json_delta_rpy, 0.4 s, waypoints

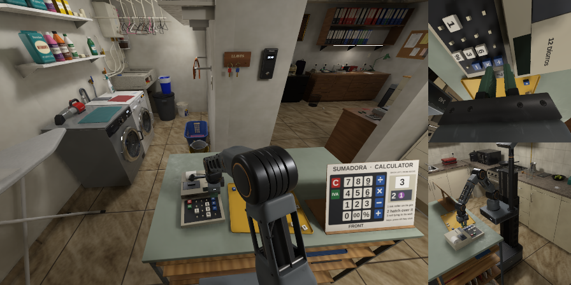R 481 122 88, 0 0 -100, 100 -1 0, 18. Base. Camera 28 159 702, 82 -7 -57, -9 -100 0

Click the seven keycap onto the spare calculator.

{"arm": {"position": {"x": -6.4, "y": 82.1, "z": -18.0}, "rotation": {"roll": 0.1, "pitch": -0.1, "yaw": 3.7}, "grip": 0.00}}
